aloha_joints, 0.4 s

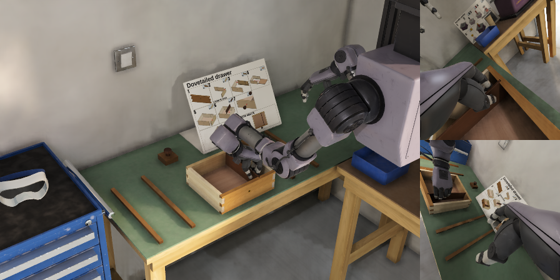R joints 21 -1 111 19 -100 -26, 531 -206 279, 0 0 -100, 82 57 0, 74, tips 15 2 124, 25 91 125, 5 92 126, -15 91 122, -37 90 109. L joints 29 -6 59 36 -92 -95, 511 102 64, -1 -7 -100, 14 99 -7, 0, tips 15 -40 123, 21 -56 125, 5 -53 125, -11 -51 121, -29 -51 110. Torso joints 575. Base. Camera -737 1127 1281, 69 -46 -55, -55 -83 1
[0.512, -0.101, 1.023, 0.624, -1.601, -1.662, 0.00, 0.015, -0.040, 0.123, 0.021, -0.056, 0.125, 0.005, -0.053, 0.125, -0.011, -0.051, 0.121, -0.029, -0.051, 0.110, 0.365, -0.018, 1.941, 0.337, -1.747, -0.453, 0.77, 0.015, 0.002, 0.124, 0.025, 0.091, 0.125, 0.005, 0.092, 0.126, -0.015, 0.091, 0.122, -0.037, 0.090, 0.109, 0.575, 0.000, 0.000, 0.000]

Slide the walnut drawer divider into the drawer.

[0.518, -0.100, 0.988, 0.624, -1.575, -1.681, 0.00, 0.019, -0.074, 0.104, 0.019, -0.031, 0.112, 0.005, -0.041, 0.118, -0.011, -0.045, 0.118, -0.029, -0.052, 0.110, 0.365, -0.018, 1.941, 0.338, -1.748, -0.452, 0.79, 0.015, 0.000, 0.124, 0.025, 0.093, 0.125, 0.005, 0.092, 0.126, -0.014, 0.091, 0.122, -0.038, 0.091, 0.108, 0.575, 0.000, 0.000, 0.000]
